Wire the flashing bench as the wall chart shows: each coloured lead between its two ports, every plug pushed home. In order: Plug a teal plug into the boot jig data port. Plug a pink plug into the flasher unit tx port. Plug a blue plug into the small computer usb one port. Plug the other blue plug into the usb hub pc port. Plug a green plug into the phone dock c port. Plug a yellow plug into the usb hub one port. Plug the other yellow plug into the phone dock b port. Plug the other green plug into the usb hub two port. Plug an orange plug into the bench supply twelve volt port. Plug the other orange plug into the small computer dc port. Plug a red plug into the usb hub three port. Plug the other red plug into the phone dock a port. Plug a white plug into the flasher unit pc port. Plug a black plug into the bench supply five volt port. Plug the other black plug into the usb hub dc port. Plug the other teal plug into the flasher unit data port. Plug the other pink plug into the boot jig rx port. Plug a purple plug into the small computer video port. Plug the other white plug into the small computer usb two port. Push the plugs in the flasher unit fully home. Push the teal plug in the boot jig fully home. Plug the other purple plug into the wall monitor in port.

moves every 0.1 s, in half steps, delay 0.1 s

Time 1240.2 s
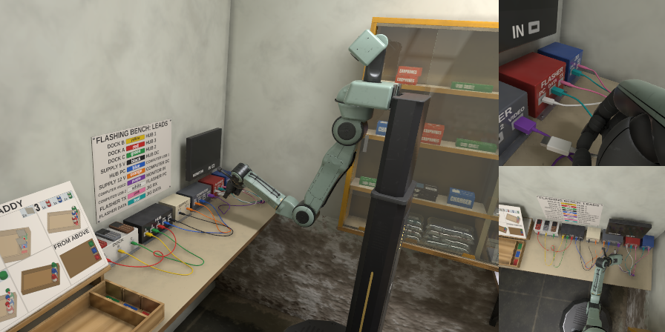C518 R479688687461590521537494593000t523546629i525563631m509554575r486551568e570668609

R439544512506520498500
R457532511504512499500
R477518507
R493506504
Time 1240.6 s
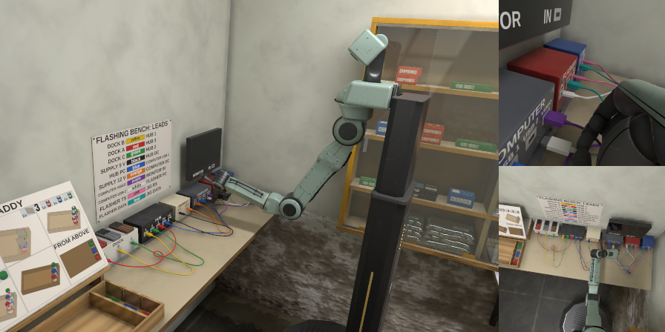C518 R468696689466590529548490587000t523546629i525563631m509554575r486551568e555662612

R501502502
hold
hold
R494500502502500499500
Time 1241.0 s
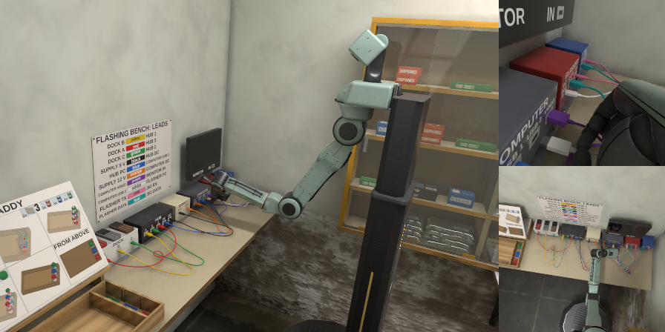C518 R467697689466590529548490587000t523546629i525563631m509554575r486551568e555661612

R489500505504502499500
R483498507
R482498510
R489500505
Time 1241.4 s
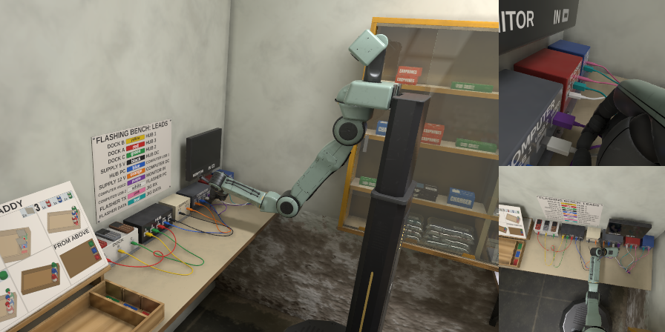C518 R464697691467589530548488587000t523546629i525563631m509554575r486551568e552660613

hold
hold
R490500503
R485498506t501508496i502492495m500500501
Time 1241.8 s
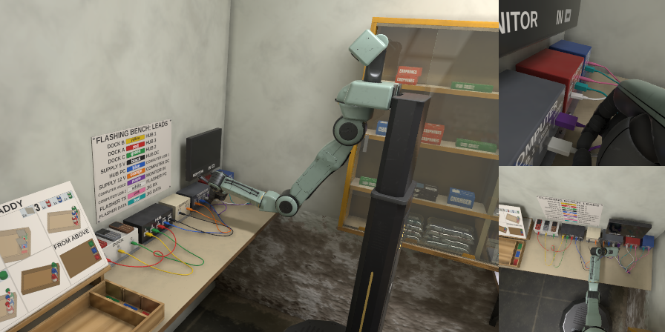C518 R464697691467589530549488587000t522546629i525563631m509554575r486551568e551659613

R481496508t502509495i502490494
R479498508
R478498509
R478496509
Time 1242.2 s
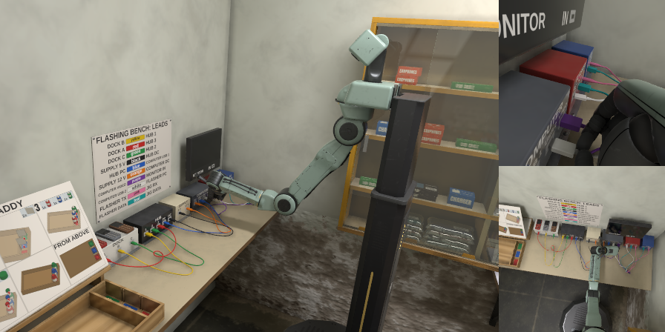C518 R462697692467589530549488587000t520546629i525563631m509554576r486551568e549658614

R483498505
R483498505
hold
hold
R492498502t503508496i502492495r500500501
